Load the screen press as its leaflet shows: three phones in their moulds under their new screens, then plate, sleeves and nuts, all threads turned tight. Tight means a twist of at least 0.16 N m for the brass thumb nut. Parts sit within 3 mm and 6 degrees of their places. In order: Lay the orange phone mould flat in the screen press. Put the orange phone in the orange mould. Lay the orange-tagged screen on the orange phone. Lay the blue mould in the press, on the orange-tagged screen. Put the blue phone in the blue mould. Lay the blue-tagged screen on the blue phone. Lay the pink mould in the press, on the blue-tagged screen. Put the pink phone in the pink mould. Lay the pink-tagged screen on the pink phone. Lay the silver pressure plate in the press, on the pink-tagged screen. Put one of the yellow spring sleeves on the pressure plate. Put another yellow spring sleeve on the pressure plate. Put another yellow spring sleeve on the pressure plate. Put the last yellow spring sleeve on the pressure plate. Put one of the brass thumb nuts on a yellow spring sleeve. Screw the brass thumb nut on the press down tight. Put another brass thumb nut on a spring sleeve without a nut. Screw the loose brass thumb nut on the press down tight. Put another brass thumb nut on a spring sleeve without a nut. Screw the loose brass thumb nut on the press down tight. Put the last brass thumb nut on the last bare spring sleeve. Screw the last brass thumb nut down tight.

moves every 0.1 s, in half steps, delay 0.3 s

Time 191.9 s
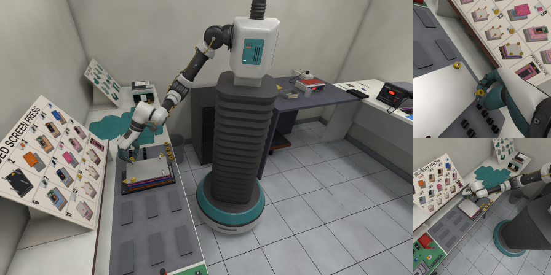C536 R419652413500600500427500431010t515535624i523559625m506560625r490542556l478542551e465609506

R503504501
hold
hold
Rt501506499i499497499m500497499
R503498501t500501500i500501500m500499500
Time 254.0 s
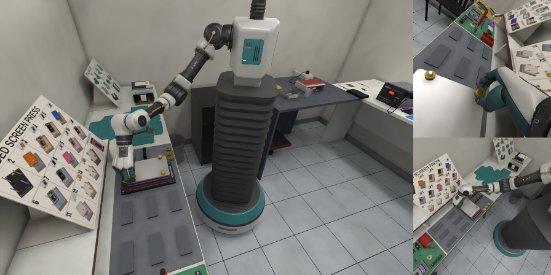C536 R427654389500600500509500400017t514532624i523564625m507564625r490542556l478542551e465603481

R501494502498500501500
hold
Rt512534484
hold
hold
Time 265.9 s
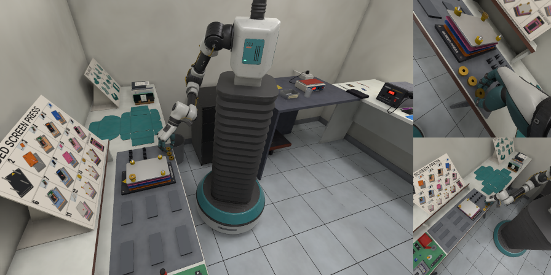C536 R452671455500600500427500431022t515528625i524565625m506565625r490540566l479539560e484608550

R501484497t501518494i499491497m499489496r500500497l501501497
R502466499
R502446499r500500497l500500498
R498418496500498500500i499492498l500500498
R495402489500494500500r500501497l500500498
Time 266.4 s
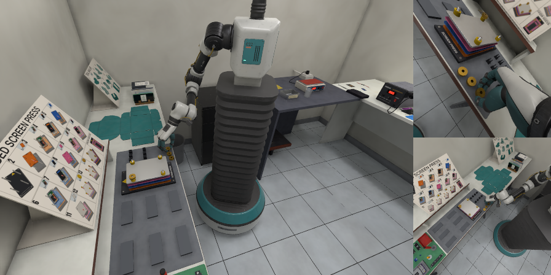C536 R451670455500600500427500431018t516531624i524563624m506564625r490540561l479540555e483608550

R487420477500486500500
R478448466502480499500r500501498l500501498
R473462460500476500500
R466470450500470500500
R456484432500458500500t500518494r499501499l500501499
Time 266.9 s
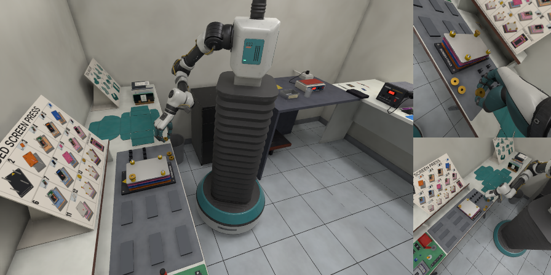C536 R449652453500600500432500427018t516531624i524563625m506564625r490541558l479540552e464594551

R445492420503450501500
R443494420500450500500
R446494426498454501500
R448496431498456501500
R451496432498458501500
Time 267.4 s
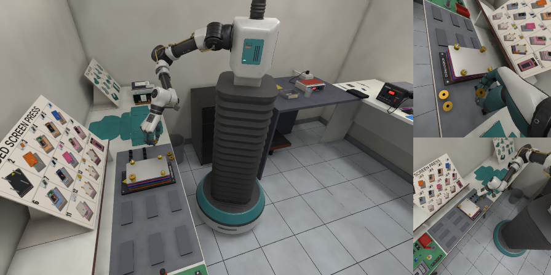C536 R438647438500600501459501409018t515531624i524563625m506564625r490542556l478542551e441573538

R452496434498458501500
R452496434498458501500
R459498440501460502500
R469504453501468502500
R484508470498480501500
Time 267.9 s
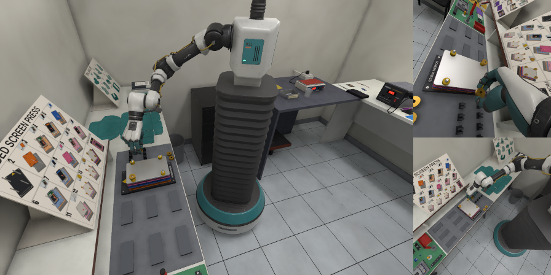C536 R425647422500600500494500400018t515531624i524563625m505564625r490542556l478542551e444585525

R495506489498490501500
hold
hold
hold
hold
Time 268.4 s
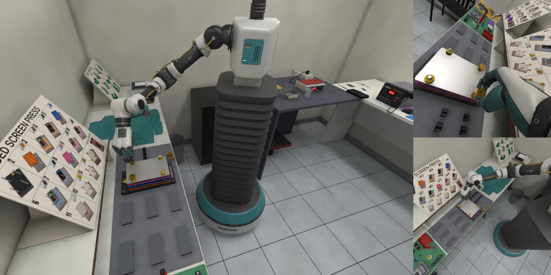C536 R419649413500600500514500401018t515531624i524563625m505564625r490542556l478542551e448593509

R503500501
R503506501
R503510501
R503508501
hold
Ri498491497r500501500
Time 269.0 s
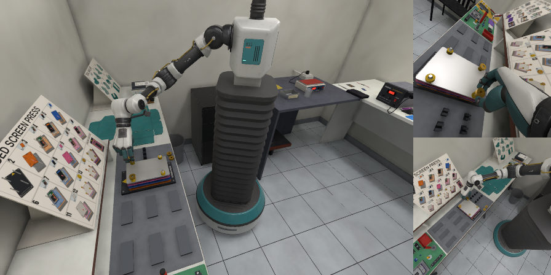C536 R419650413500600500514500401018t515531624i524563625m505564625r490542556l478542551e448594509

hold
hold
hold
hold
hold
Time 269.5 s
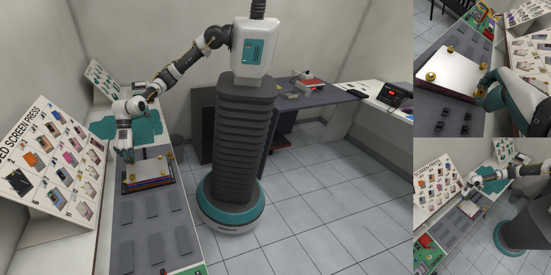C536 R419651413500600500514500401018t515531624i524563625m505564625r490543556l478542551e449595509

R502496499
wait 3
R503500501
R503504501500504500500
R503504501500522500500
R504500500500542500500
R504498500500554500500
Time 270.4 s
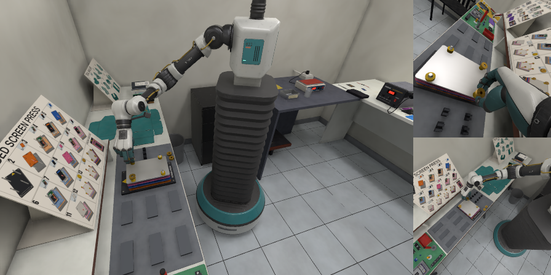C536 R419651413500600500514500401018t515531624i524563625m505564625r490543556l478542551e449595508

R503498501500558500500
R503498501500558500500
R503498501501556502500t504517494
R503498501501556502500
R503498501500554500500
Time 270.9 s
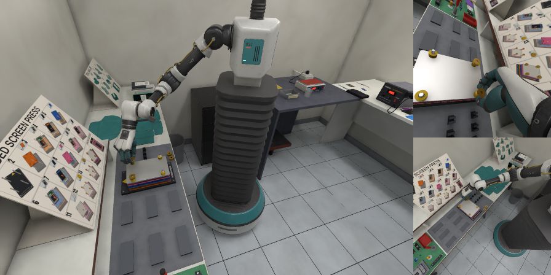C536 R419652413500600500476500403018t513531623i524563624m505564625r490543556l478542551e453599512

R503496501500536500500
R503496501500516500500
hold
hold
Rt502513497i498493498m501492498
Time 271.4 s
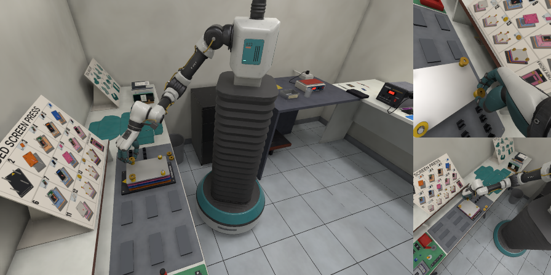C536 R419652413500600500440500420018t515531623i524563624m505564625r490543556l478542551e461606509

Rt500504499i499498499m500497499
Rt500499500i500501500m500501500
Rt500497500i500503500m499503500
R503498501t500495500i500505500m500505500
R503498501t501491500i500509500m500508499r500498503l500499504
Ri500508501m501506500r500497504l500499503
Ri500504500r500498506l501498506
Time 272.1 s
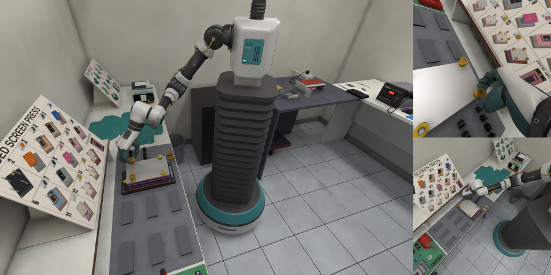C536 R419652413500600500440500420023t514529624i524566625m505567625r490543556l478542551e462607509

R502496499500498500500t500499501l500499503
R502494499500486500500t500500501i500499500
R501494497500472500500r500500502l500500502
R502494499501446502500r500500502
R502494499500426500500r500500502
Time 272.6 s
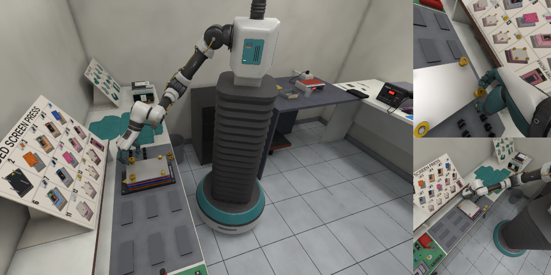C536 R419652413500600500441500419038t515520624i524573625m506574625r490540562l478540556e462607509

R501494502500416500500r500500502l501500502
R500494500500416500500
R502494499500432500500
R504494498499462498500
hold
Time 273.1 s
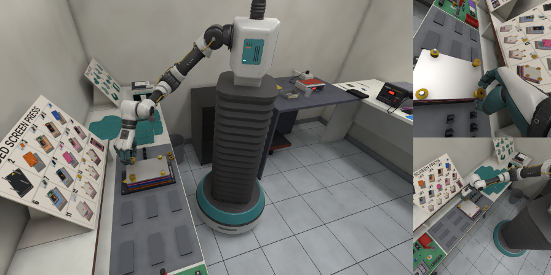C536 R419652413500600500490500400038t515521625i524573625m506574625r490540565l478539559e453599511

hold
hold
R477498484
R462500469
R478500466
